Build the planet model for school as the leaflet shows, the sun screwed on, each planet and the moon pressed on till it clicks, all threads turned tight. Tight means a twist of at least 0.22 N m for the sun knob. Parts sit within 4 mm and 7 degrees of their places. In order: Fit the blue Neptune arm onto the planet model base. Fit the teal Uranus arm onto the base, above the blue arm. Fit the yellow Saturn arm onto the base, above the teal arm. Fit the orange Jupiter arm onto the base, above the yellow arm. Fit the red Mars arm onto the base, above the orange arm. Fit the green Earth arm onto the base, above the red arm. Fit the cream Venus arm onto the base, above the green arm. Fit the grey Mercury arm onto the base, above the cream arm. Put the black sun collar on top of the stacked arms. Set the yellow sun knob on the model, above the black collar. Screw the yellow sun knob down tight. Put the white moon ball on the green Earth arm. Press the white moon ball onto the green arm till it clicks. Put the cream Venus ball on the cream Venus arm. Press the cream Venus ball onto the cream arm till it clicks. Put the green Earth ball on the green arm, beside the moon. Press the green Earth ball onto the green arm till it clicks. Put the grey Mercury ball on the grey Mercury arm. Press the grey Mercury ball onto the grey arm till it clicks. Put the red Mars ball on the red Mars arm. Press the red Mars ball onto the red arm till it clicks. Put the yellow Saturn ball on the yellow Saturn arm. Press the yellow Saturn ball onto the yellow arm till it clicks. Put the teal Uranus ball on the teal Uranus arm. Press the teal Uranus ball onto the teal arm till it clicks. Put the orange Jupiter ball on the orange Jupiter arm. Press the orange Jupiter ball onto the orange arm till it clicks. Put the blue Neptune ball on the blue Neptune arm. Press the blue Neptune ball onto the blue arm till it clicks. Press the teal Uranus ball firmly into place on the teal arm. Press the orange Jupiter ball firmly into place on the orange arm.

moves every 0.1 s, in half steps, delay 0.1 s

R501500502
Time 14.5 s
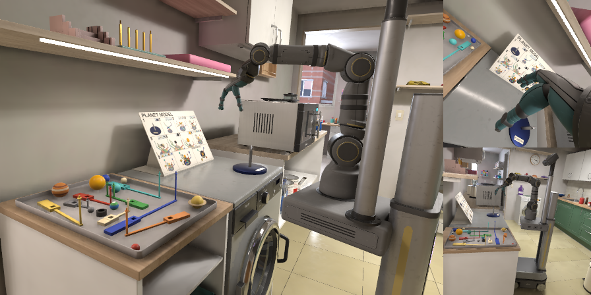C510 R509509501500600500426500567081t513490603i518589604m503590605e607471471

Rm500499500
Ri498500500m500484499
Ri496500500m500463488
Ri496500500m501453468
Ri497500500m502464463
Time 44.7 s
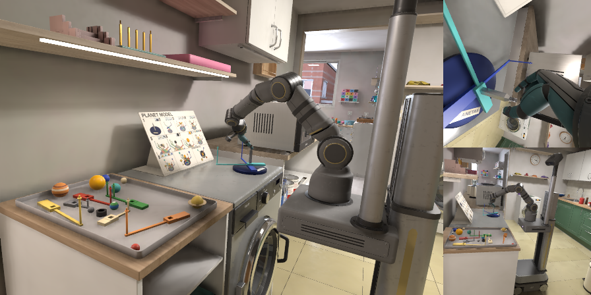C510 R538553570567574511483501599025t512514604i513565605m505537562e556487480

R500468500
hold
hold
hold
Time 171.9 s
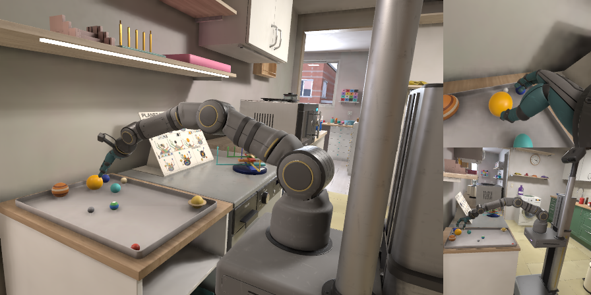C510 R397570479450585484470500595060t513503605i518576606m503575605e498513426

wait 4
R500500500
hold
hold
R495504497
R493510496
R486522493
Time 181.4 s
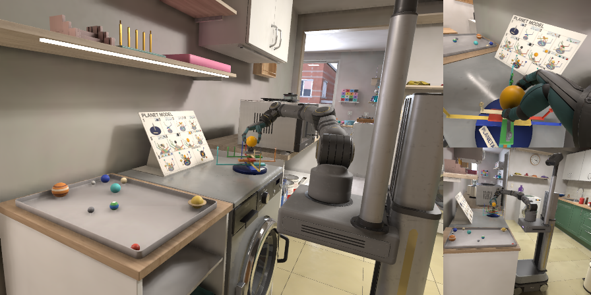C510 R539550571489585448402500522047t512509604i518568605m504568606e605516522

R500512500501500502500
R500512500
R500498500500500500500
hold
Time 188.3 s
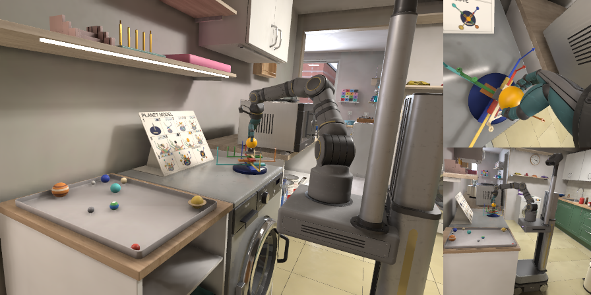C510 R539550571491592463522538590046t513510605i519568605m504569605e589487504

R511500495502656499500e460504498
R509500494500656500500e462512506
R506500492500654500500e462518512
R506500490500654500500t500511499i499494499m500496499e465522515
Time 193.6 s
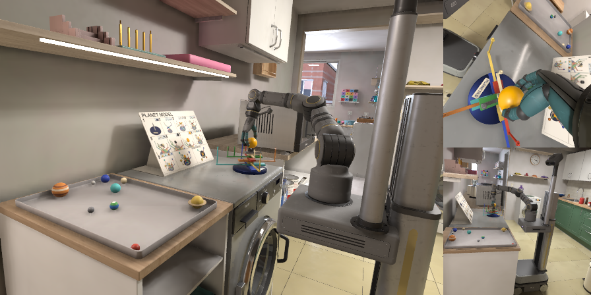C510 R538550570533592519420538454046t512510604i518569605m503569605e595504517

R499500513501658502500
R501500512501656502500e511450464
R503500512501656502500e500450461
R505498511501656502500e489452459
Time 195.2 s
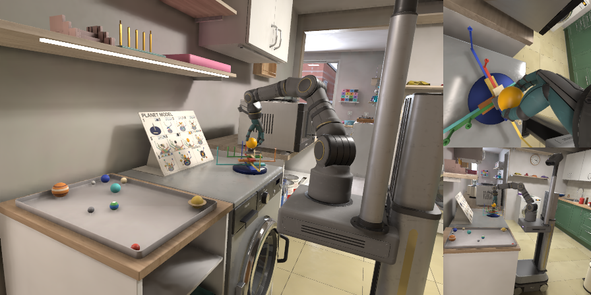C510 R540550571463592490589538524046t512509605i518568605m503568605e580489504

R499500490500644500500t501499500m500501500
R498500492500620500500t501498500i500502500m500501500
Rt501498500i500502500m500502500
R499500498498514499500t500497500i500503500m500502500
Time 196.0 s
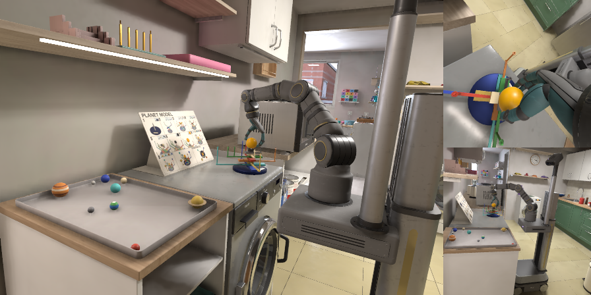C510 R540550571463593510590538477059t513503605i518575606m503575606e578491506

R497498511500346500500e538478486
R494498510500344500500i499500500e537478484
R492498508500346500500e538482488
R491498506502346499500e539488492
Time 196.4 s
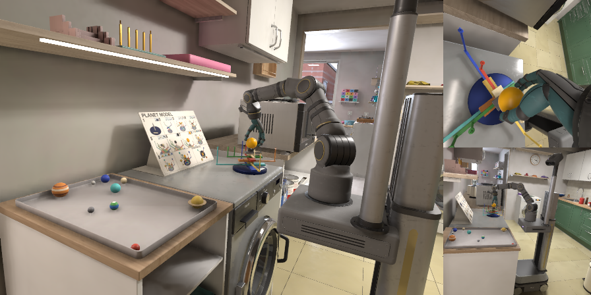C510 R540550571468592479577538551060t513503605i518575606m503575606e584488504

R491498504502346499500t500501500e541494498
R490500503502344499500e541502506
R487500499500344500500e541510514
R489500499500344500500e541520522
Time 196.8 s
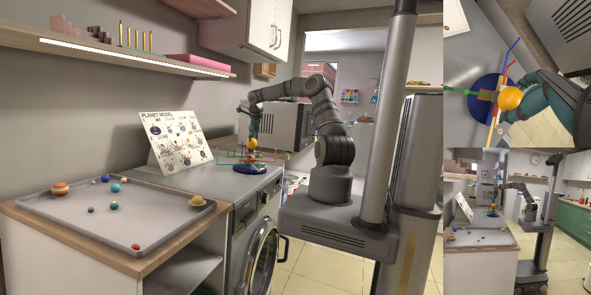C510 R539550571495593463513538592059t513503605i517575606m503575606e590488504

R489498497500346500500e539528531
R492498494501346502500e536536536
R492498494501346502500e529544540
R496500491501344502500e519550543
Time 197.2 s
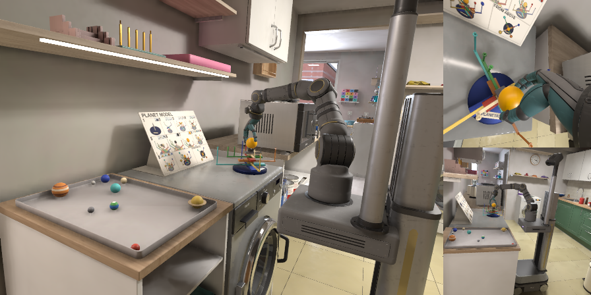C510 R538550571524593471440538571059t513504605i517575606m503575606e596493509

R496500491500344500500e509556543
R499500490500344500500
R501500489500346500500
R503500489500346500500
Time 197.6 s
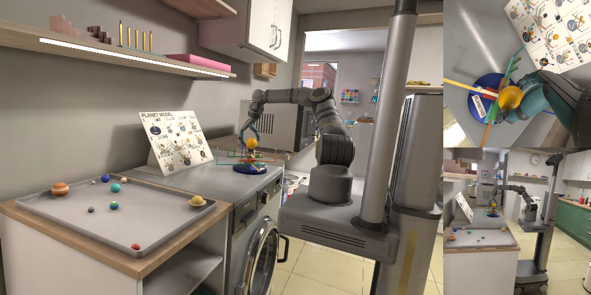C510 R538550570538593500407538502059t513504605i517575606m503575606e597501516

R504500491500346500500
R506500492500344500500
R509500494500344500500t500504500i500496500m500495500e465532517
R509500496499344498500e468526512
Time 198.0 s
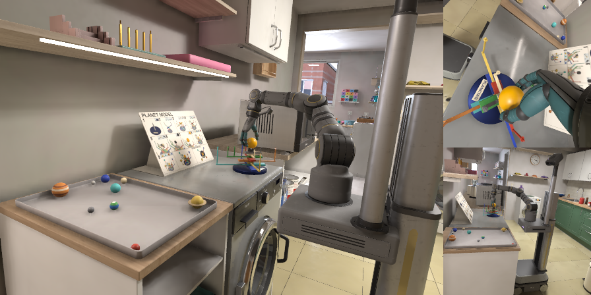C510 R539550570525593528437538432059t513504605i517575606m503575606e592506519

R510500497499358498500t500504500m500495500e473520509
R508500498499380498500t500504500i500496500m500500499
R506500500500414500500t500504500i500496500m500501500
Rt500504500
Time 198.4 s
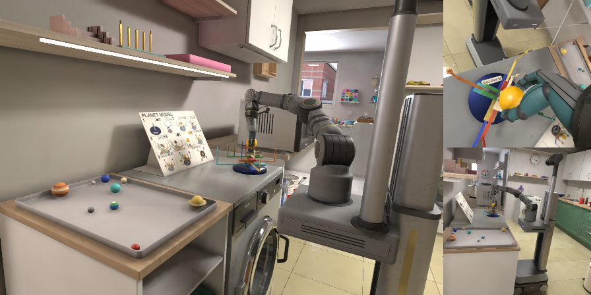C510 R540550570499593538501538407050t513508605i517571606m503571605e589509520

R500500500500478500500t500502500i500499500m500499500
Rt500507500i500496500m500497500
Rt500512499i500493499m500495499
Rt499513498i500491499m500495499
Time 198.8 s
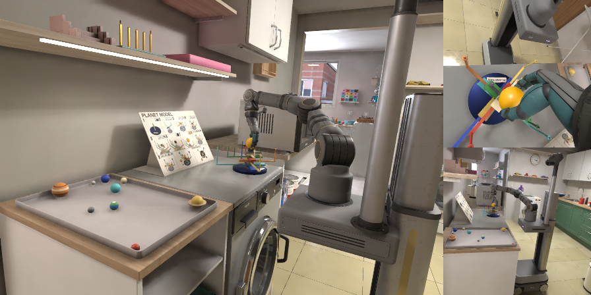C510 R540550570493593537515538409047t514510605i517569606m503570605e589509520

R498500501500504500500t499514498i500490499m500495499
R498500499499524498500t499514498
R496498499499550498500
R491498498499588498500
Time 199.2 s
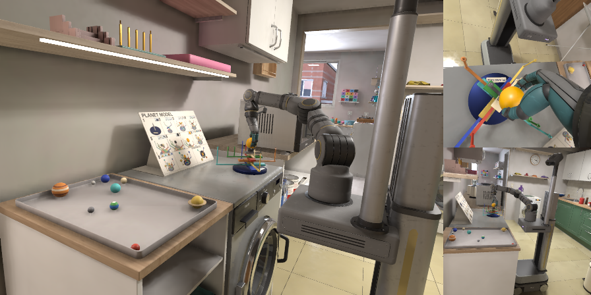C510 R540550570498593537506538407046t513511604i518569605m503570605e588509520

R490500501500620500500
R488500503500642500500e526488495
R487500505500650500500e530482490
R487500507500654500500e534476487
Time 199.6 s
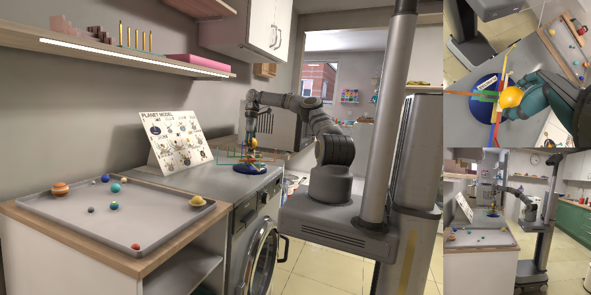C510 R539550570523593530446538425046t513511604i518569605m503570605e591507519

R490500509500656500500e534468481
R493498512501656502500e533460475
R495500512502656501500e525454469
R497500513502654501500e516450465
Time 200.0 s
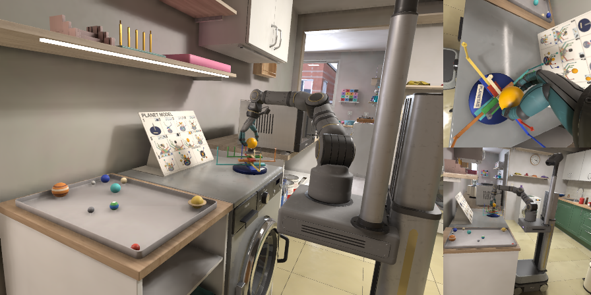C510 R538550570538592503408538492046t513510605i518569605m503569605e596501516

R502500514502656499500
R504500514500656500500
R505500513500656500500
R509500510502656501500e475456461
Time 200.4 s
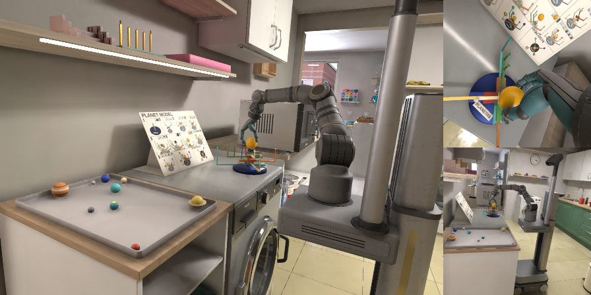C510 R538550571528592473433539563046t513510605i518569605m503569605e595493509

R511500510502654499500
R512498507502656499500
R514498505502656499500
R513498503502656499500
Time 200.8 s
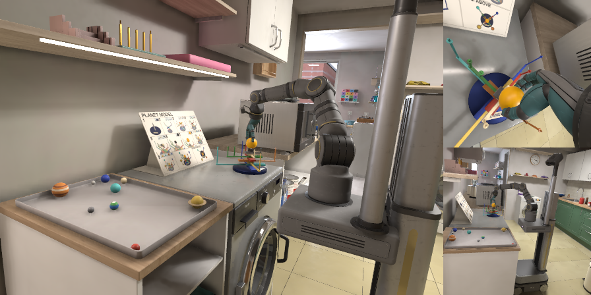C510 R539551571499592462503538592046t513510605i518569605m503569605e590488504

R514498498502656499500e461496494
R514500496502656499500e463506501
R511500493501656498500e465512509
R510500491501654498500e464518513
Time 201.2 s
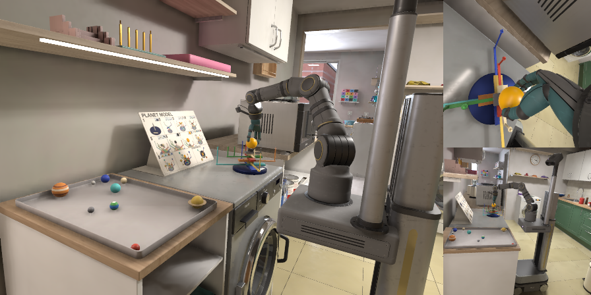C510 R539551571470593476572538558046t513510605i518568605m503569605e584488503

R508498490499654498500t500511499i499494499m501497500
R505498488499654498500t500504500i500498500m500499500
R501498487499652498500t500499500i500501500m500501500
R499498490499632498500t500499500i500502500m500502500
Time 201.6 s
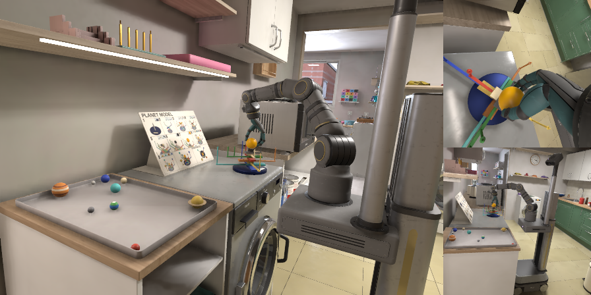C510 R540550571463593506591538485048t513509605i518569605m503570605e578491506

R498500492499600498500t501499500i500502500m500502500
R499500496500542500500t501498500i500503500m500503500
R500500500500484500500t501495500i500505500m500505500
R502500506500426500500t500496500m500503500e517488494
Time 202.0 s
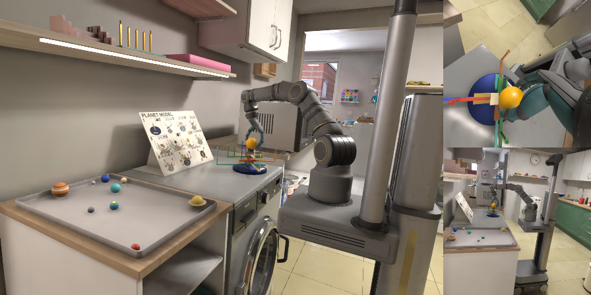C510 R540551570468593519580537453054t513506605i518573605m503573605e576493507

R502500508500384500500m500502500
R499500511500360500500
R497498511500348500500i499500500
R494498510500346500500
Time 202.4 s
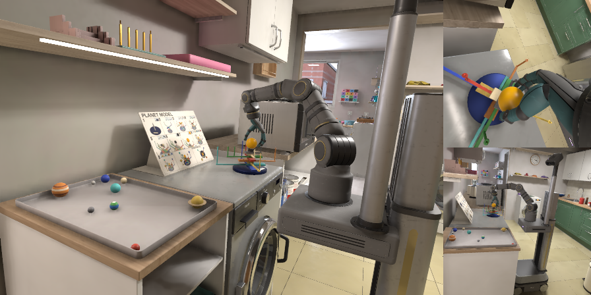C510 R540551571463593494592537514059t513503605i518575605m503575605e580490505

R494498510500344500500e538482488
R492500508500344500500e542486493
R491500506500344500500e545492499
R488500503500346500500e542498504
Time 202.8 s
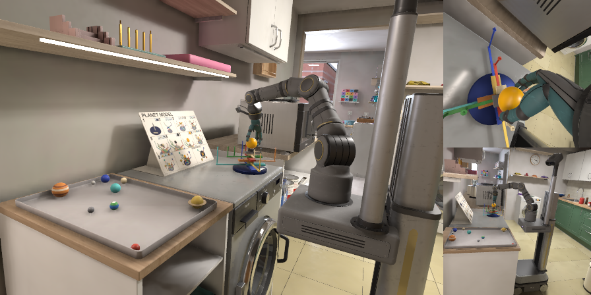C510 R539551572480593468550538578059t513503605i517575605m503575605e586488503

R490498501500346500500e542506512
R489498499500346500500e542514518
R489498499501346502500e542524526
R491500496499344502500e538532534
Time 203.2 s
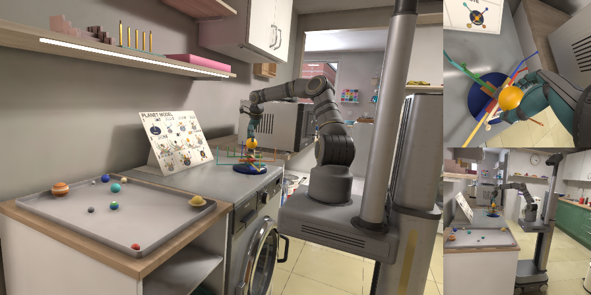C510 R538551571511592464475538589059t513503605i517575605m503575605e592489506

R492500494498344501500e533542539
R494500491500344500500e523548542
R496498491501346502500
R497498490499346502500
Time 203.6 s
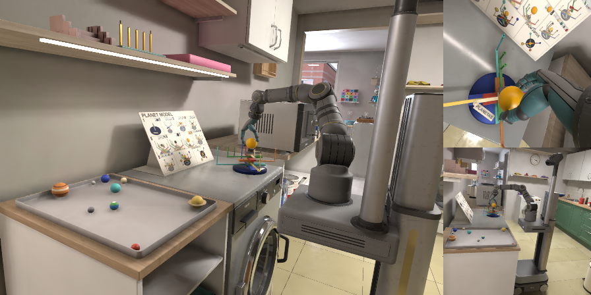C510 R538551571535592484417538540059t513503605i517575605m503575605e597496512

R501498489498346501500
R501500489498344501500
R504502491500344500500
R506502490500344500500e470542526
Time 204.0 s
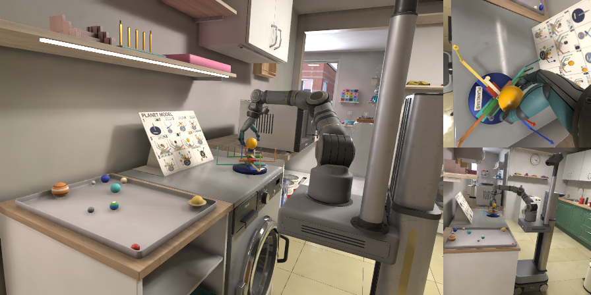C510 R538550570535593515415538464059t513503605i517575605m503575605e595503517

R508500492500344500500t499502500i500497500m500497500
R509500496498346501500t499505500i500495500m500495500
R510500497498350501500m500495500
R508500498498368499500t500504500i500495500m500495500
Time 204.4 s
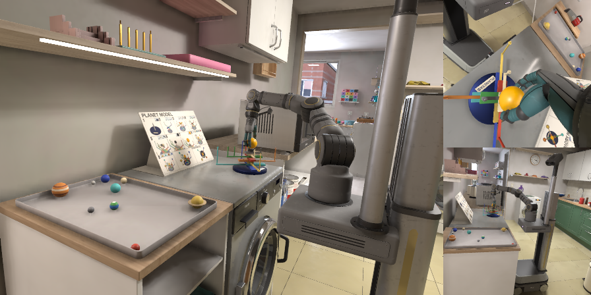C510 R539551570512593535471537412052t512507605i517571605m503571605e590508520

R506498498499396498500t500504500i500495500m500498500
R504498499499434498500t500504500i501500500m500501500
R502498501500466500500t500502500i500499500m500499500
Rt500507500i500495500m500497500
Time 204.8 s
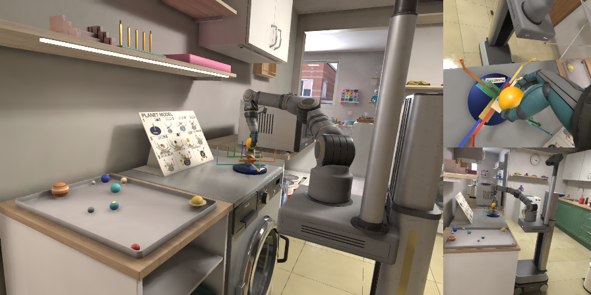C510 R540550570495593537513537408050t513508605i518570605m503570605e588508520

Rt500512499i500491499m500495499
Rt500513499i500491499m501495499
Rt500514498i500490499m501494499
R498500499500512500500
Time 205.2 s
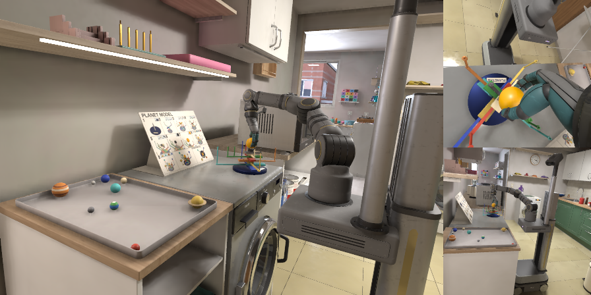C510 R540550570494593537515537408047t513509605i518569605m503569605e588508520

R496500499502534499500m500494499
R494500500502568499500e511502501
R490500501502606499500
R488500501501632502500
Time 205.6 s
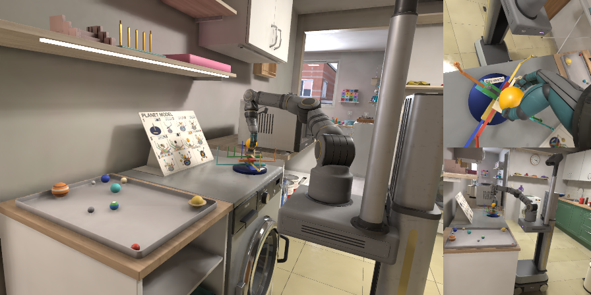C510 R539551570506592538488538408047t513510604i519569605m503569605e589508520

R488500503501648502500
R487500507501652502500
R490500509501656502500e536472487
R492500510501656502500
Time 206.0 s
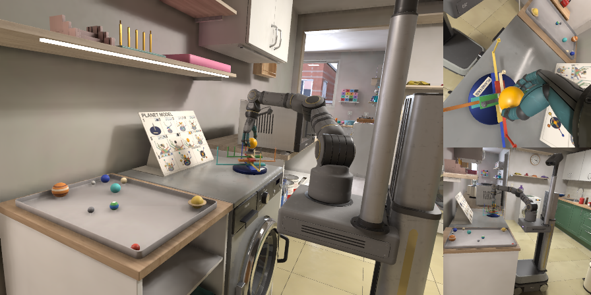C510 R538551570531592522425538446047t513509604i519568605m503569605e593505518

R495500512501656502500
R497500513501654502500
R500500515501654502500
R504500514501656502500e498448459
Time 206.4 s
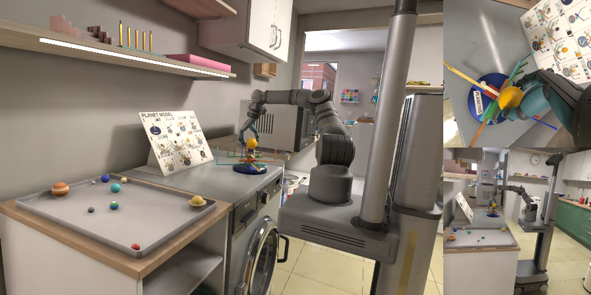C510 R538551570537593492410538521047t513509604i519568605m503569605e597498513

R505500513500656500500e488452460
R507500511500656500500e477456460
R511500510500656500500e470460462
R512500507502656499500e464466466
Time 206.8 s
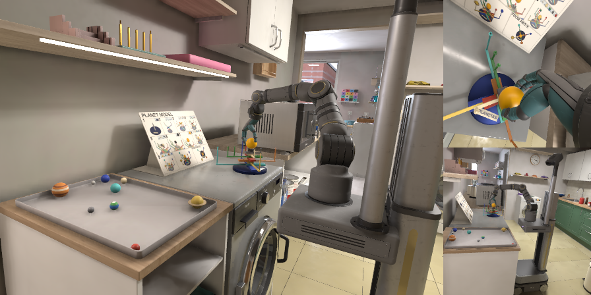C510 R538551571518592467456538581047t513509604i519568605m503569605e594490507

R512500505502656499500e461474471
R513500503502654499500e460484479
R512500499502654499500e460494488
R512500497502654499500
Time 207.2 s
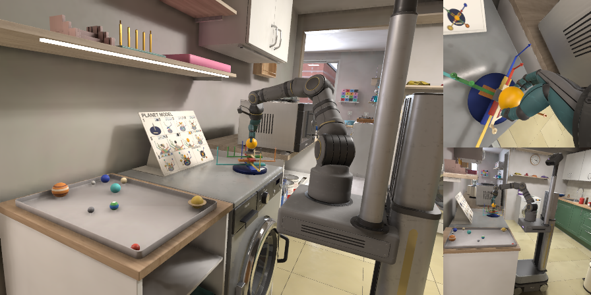C510 R539551572487593465532538587047t513509604i519568605m503569605e588487504

R511500493502656499500
R510500491500656500500
R508500490500656500500
R505500488500656500500t500507500i499496500m501498500e468524519
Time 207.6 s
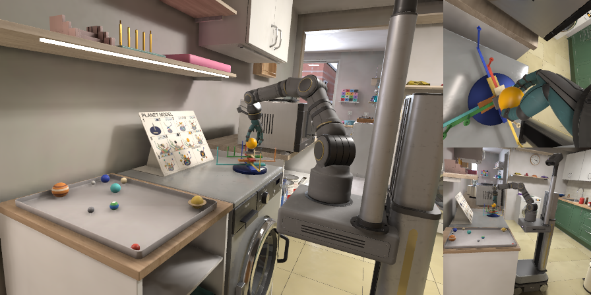C510 R540551571464593487586538533047t513509604i519568605m503568605e582489504

R501500487500654500500t500501500i500501500m500501500e472526520
R499500488500642500500t500499500e476526521
R497500490499620498500t500499500i500502500m500502500e482524517
R498500494499572498500t500498500i500502500m500502500e488514511
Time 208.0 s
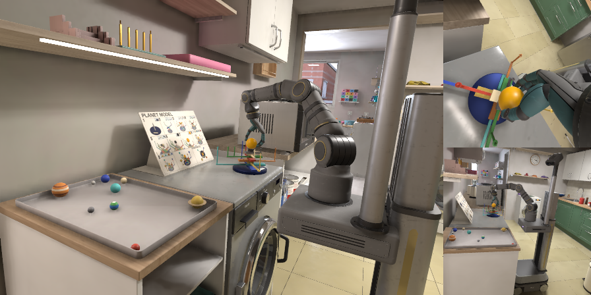C510 R540551570466592516584538462050t513507604i519570605m503570605e578492507

R500500500499514498500t500497500i500503500m500503500
R501500504500452500500t500496500i500505500m500504500
R502498508500402500500i499504500m500504500
R501498510500370500500
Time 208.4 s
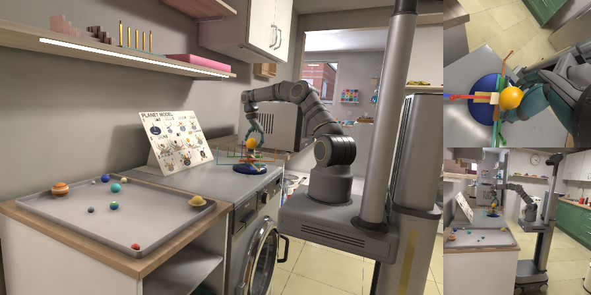C510 R540551571465593513587538469058t513504604i519574605m503574605e578492506

R499498511500354500500e529476484
R497498511500346500500e535478485
R494500510499344498500e538480488
R492500508499344498500e539484490
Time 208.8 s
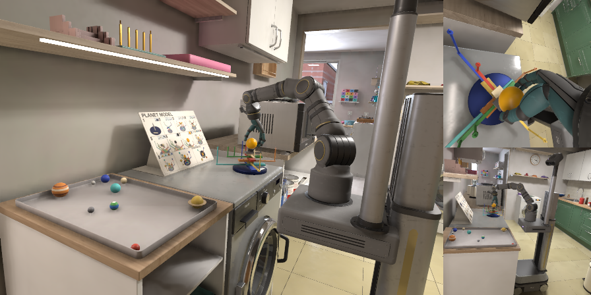C510 R540551571466593483582538542059t513503604i518575605m503575605e583489504

R489498507500346500500e538488494
R491498504500346500500e541494498
R490498503500346500500e543502505
R490500501500344500500e543510514
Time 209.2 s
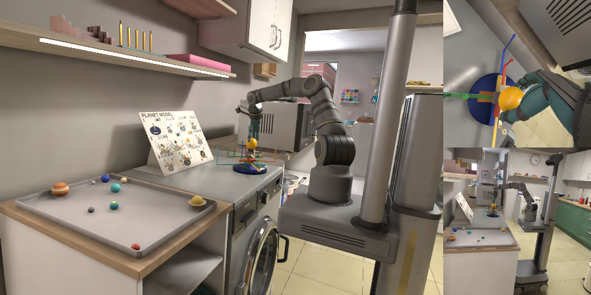C510 R539551571491593463523538590059t513503604i518575605m503575605e589487504

R489500499500344500500e543520522
R489500497500344500500e540528529
R490500494500346500500e536536534
R492498494501346502500e529544540
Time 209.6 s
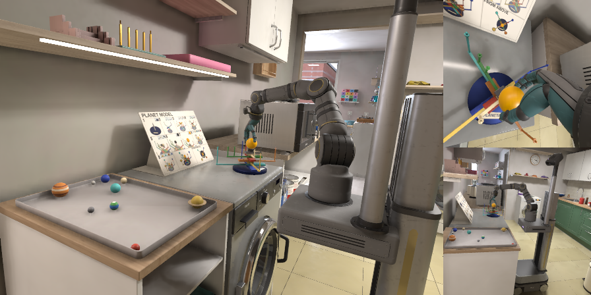C510 R538551571522593469448538577059t513503604i518575605m503575605e595491508

R496498491500346500500e521550540
R497498490500344500500
R499500490500344500500
R501500489498344501500
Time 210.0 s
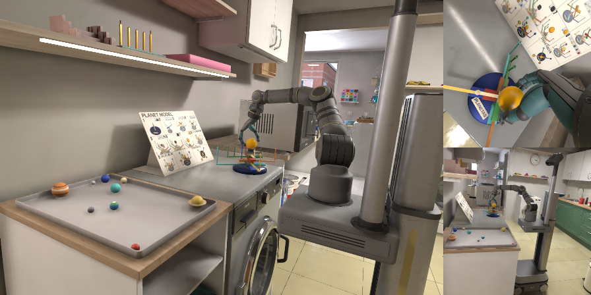C510 R538551570538592496408538512059t513503604i518575605m503575605e597499514

R504500491498346501500
R504500491498346501500
R506502492500346500500e469538523
R508500492500344500500t500505500i500495500m500495500e470534520
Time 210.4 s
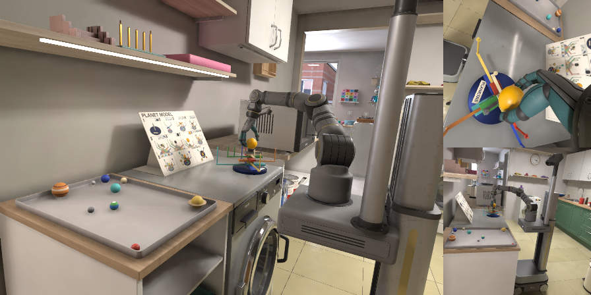C510 R539551570528593525430538439059t513503604i518575605m503575605e593505518

R509500496499344498500
R510500497499358498500t500505500i500495500m500495500
R506500500499380498500t500505500i500495500m500495500
R504500501499414498500t500505500i499500500m500495500
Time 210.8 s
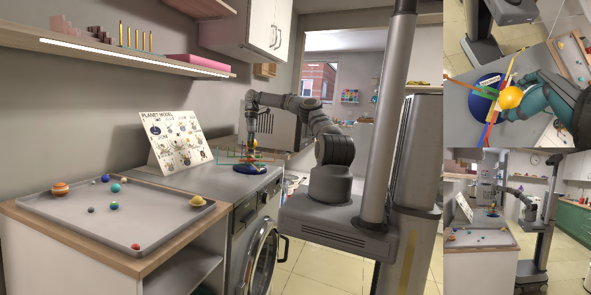C510 R539551570502593538495538408050t513508604i518570605m503570605e589509520

Rt500502500i500499500m500499500
R502500499500478500500t500507500i500495500m500499500
Rt500512499i500491499m500497499
Rt500513499i500491499m500496499
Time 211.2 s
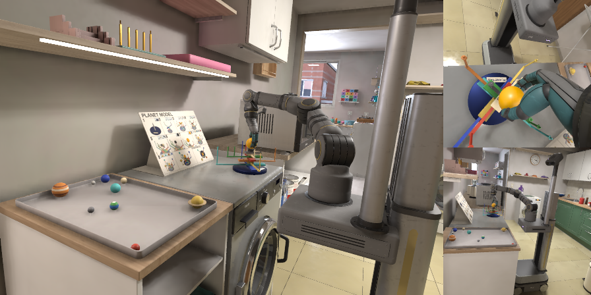C510 R539551570494593537515538409047t514509605i518569605m503569605e588509520

Rt500515498i500491499m500494499
R500498500500504500500i500491499
R498498501500524500500t499515498
R496498499500550500500
R494498500500588500500
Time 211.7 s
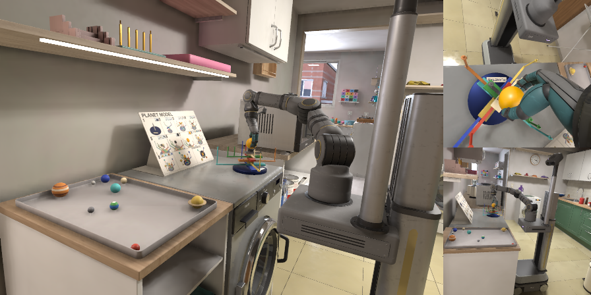C510 R539551570496593538510538408046t513510605i518569605m503569605e589509520

R490498501500620500500e516494498
R490498503500642500500e524490498
R489498505500650500500
R489498507500654500500
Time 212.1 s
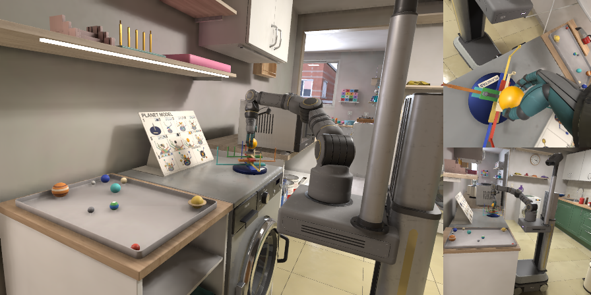C510 R539551570519592533454538420046t512510604i518569605m503569605e592507519

R490498509501656502500t502513498i499490499m501494499
R492498510501656502500
R497498511501656502500e525456471
R499498513501654502500
